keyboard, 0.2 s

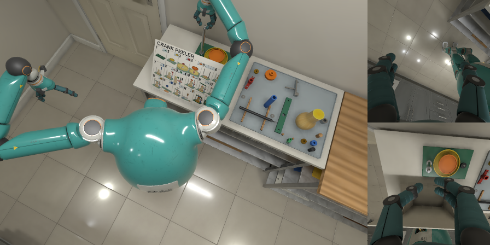R 107 840 799, 1 100 6, 95 1 -31, 22, tips 0 -20 146, 12 19 146, -12 19 146. L -579 853 398, 0 100 0, 100 0 9, 126, tips 0 75 145, 12 -74 147, -12 -74 147. Base. Camera 1131, 0 95 30, 100 0 0

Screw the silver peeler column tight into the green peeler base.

R> a1 r2 w15 k2 e1 j1
